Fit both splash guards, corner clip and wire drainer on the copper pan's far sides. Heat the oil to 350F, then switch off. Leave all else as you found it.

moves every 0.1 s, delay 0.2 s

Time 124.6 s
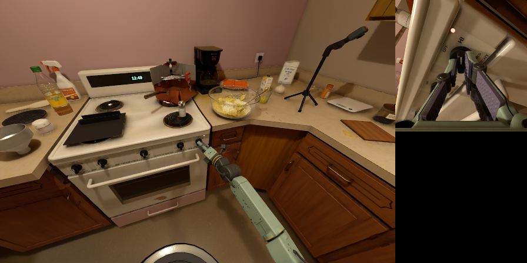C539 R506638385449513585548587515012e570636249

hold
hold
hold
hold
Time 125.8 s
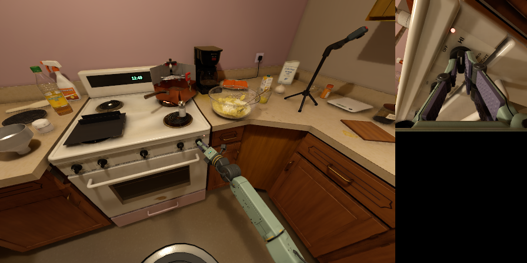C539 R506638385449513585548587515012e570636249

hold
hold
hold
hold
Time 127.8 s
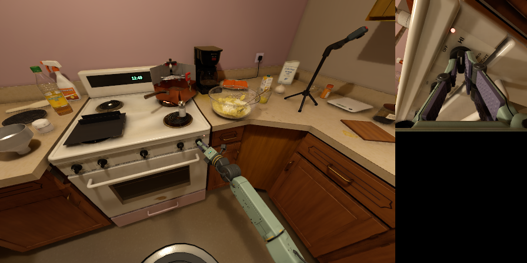C539 R506638385449513585548587515012e570636249

hold
hold
hold
hold
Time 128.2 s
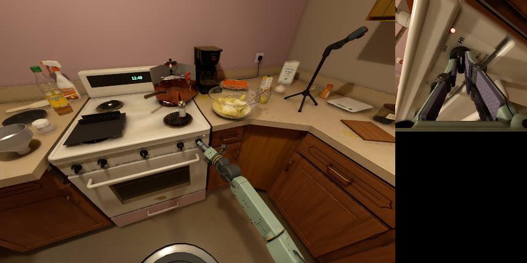C539 R506638385449513585548587515012e570636249

hold
hold
hold
hold
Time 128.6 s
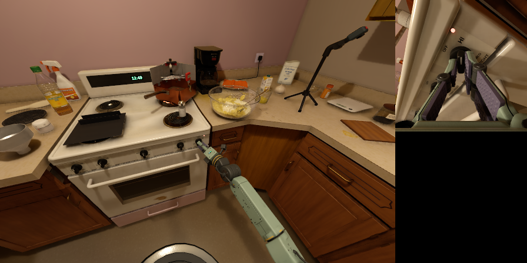C539 R506638385449513585548587515012e570636249

hold
hold
hold
hold
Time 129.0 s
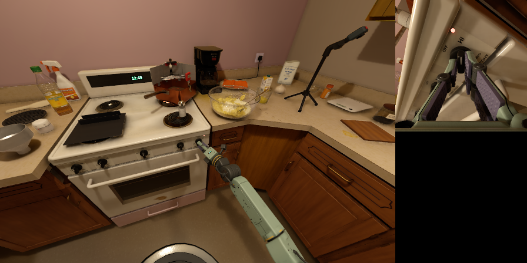C539 R506638385449513585548587515012e570636249

hold
hold
hold
hold
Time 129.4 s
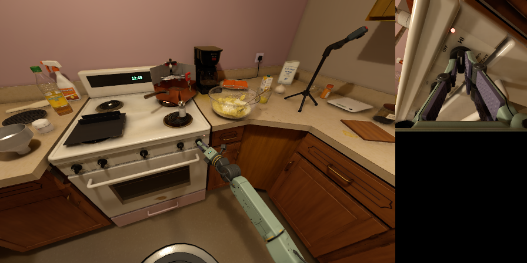C539 R506638385449513585548587515012e570636249

hold
hold
hold
hold
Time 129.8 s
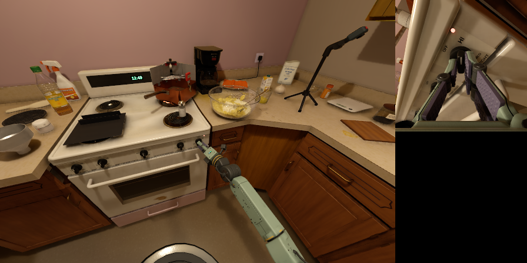C539 R506638385449513585548587515012e570636249

hold
hold
hold
hold
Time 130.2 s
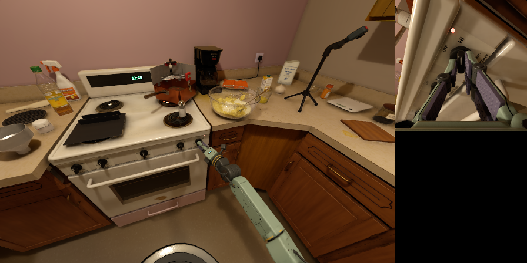C539 R506638385449513585548587515012e570636249

hold
hold
hold
hold
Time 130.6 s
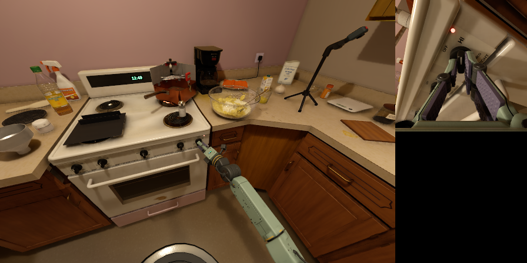C539 R506638385449513585548587515012e570636249

hold
hold
hold
hold
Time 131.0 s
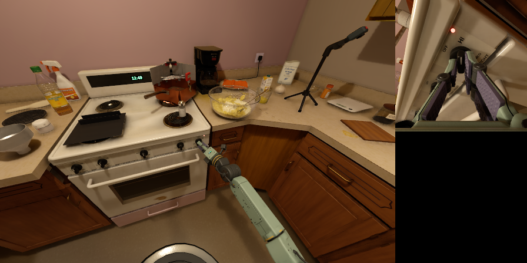C539 R506638385449513585548587515012e570636249

hold
hold
hold
hold
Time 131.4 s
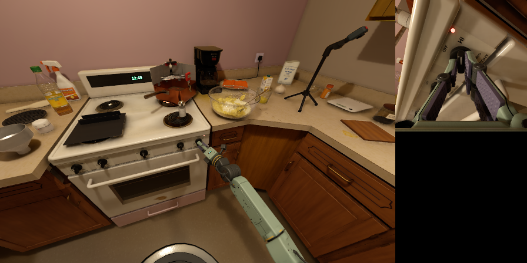C539 R506638385449513585548587515012e570636249

hold
hold
hold
hold
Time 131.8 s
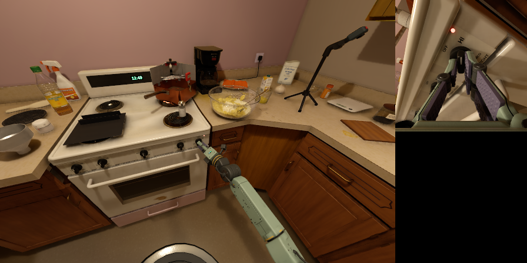C539 R506638385449513585548587515012e570636249

hold
hold
hold
hold
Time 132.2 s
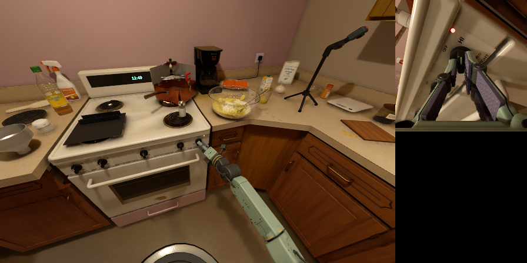C539 R506638385449513585548587515012e570636249

hold
hold
hold
hold
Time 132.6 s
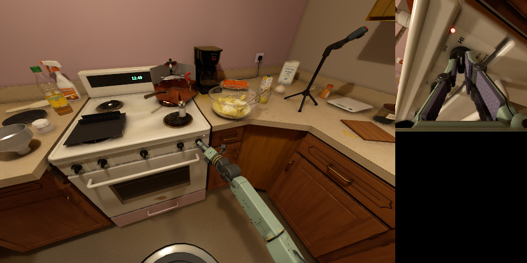C539 R506638385449513585548587515012e570636249

hold
hold
hold
hold
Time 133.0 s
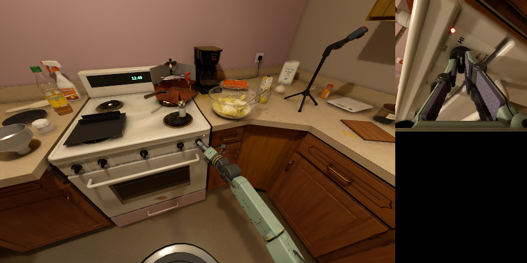C539 R506638385449513585548587515012e570636249

hold
hold
hold
hold
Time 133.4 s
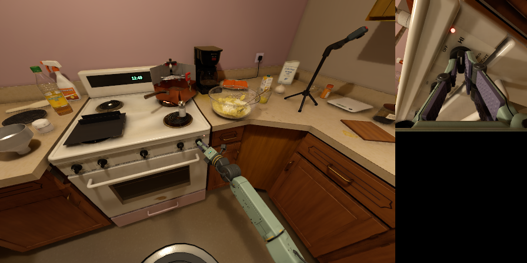C539 R506638385449513585548587515012e570636249

hold
hold
hold
hold
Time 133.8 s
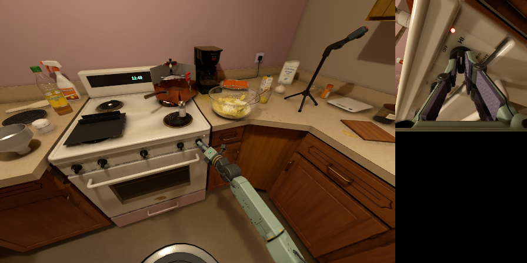C539 R506638385449513585548587515012e570636249

hold
hold
hold
hold
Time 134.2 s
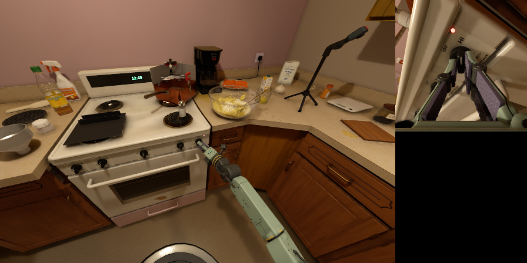C539 R506638385449513585548587515012e570636249

hold
hold
hold
hold
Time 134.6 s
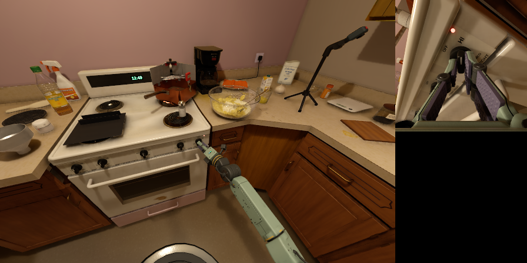C539 R506638385449513585548587515012e570636249

hold
hold
hold
hold
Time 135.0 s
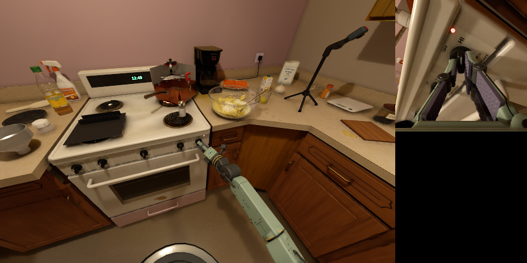C539 R506638385449513585548587515012e570636249

hold
hold
hold
hold
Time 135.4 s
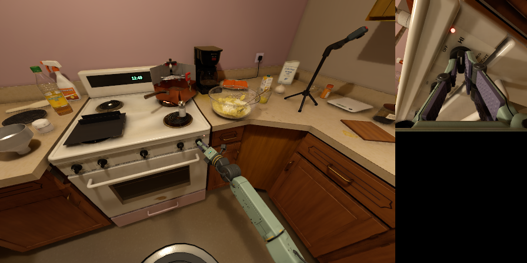C539 R506638385449513585548587515012e570636249

hold
hold
hold
hold
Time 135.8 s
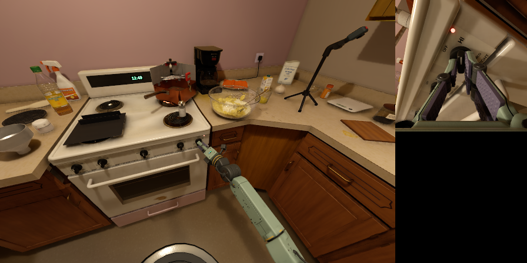C539 R506638385449513585548587515012e570636249

hold
hold
hold
hold
